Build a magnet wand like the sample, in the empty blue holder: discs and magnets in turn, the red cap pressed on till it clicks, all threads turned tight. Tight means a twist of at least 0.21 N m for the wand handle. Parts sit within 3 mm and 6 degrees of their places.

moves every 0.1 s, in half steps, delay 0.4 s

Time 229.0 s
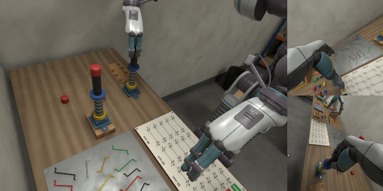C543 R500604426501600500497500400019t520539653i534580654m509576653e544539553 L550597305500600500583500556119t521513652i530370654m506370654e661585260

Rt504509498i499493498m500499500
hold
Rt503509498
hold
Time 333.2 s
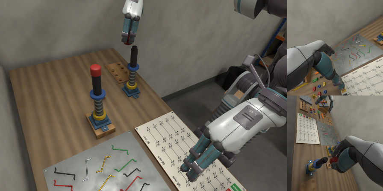C543 R494588426486599501488500401021t521537653i534577654m509580654e549474535 L549597305500600500583500556119t521513652i530370654m506370654e661585260

hold
hold
R519502499
R536506498
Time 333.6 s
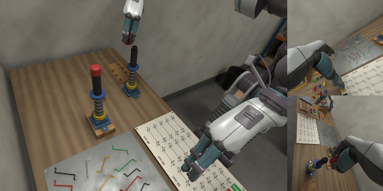C543 R494588426486599501488500401022t521536653i534577654m509580654e549474535 L550597305500600500583500556119t521513652i530370654m506370654e661585260

R536510498
R526512497
R513512498
R504514499
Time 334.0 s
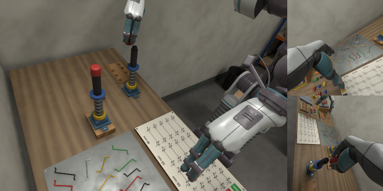C543 R496588426486599501488500401022t521536653i534577654m509580654e549473534 L549597305500600500583500556119t521513652i530370654m506370654e661585260

R500516500
R500516500
R500510500
R500504500
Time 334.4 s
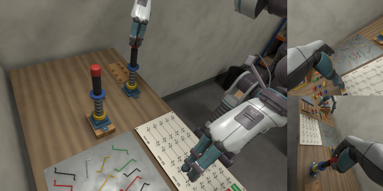C543 R501590425486599502488500401022t521536653i534577654m509580654e550469532 L550597305500600500583500556119t521513652i530370654m506370654e661585260

hold
hold
R500488500
R498476501
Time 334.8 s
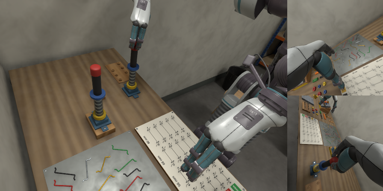C543 R501593425486599501488500401022t521536653i534577654m509580654e548469530 L550597305500600500583500556119t521513652i530370654m506370654e661585260

R489472501
R480480503e504512514
R472490504e495516509
R468498503
R477500501
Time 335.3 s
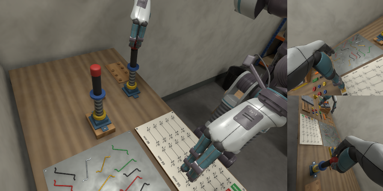C543 R501591425486599501488500401022t521536653i534577654m509580654e550469532 L550597305500600500583500556119t521513652i530370654m506370654e661585260

R491502502
hold
hold
hold
